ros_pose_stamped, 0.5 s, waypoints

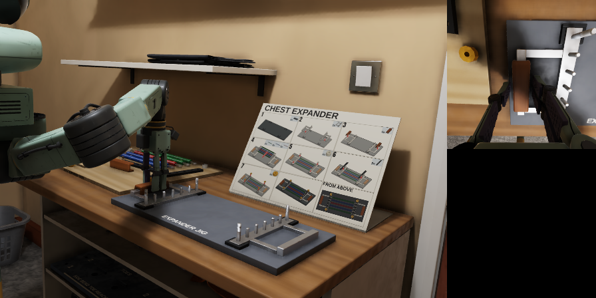R 525 -147 46, 0 0 -100, 0 -100 0, 41. Base. Camera -177 -998 354, 75 64 -19, 66 -75 5
pose: {position: {x: 0.5245, y: -0.1465, z: 0.0461}, orientation: {x: -1.000, y: 0.002, z: 0.001, w: 0.001}}
gripper: {position: 0.0413}
base: {forward: 0.0000, left: 0.0000, turn_left: 0.000}

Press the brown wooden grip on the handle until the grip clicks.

pose: {position: {x: 0.5242, y: -0.1461, z: 0.0656}, orientation: {x: -1.000, y: 0.002, z: 0.000, w: 0.001}}
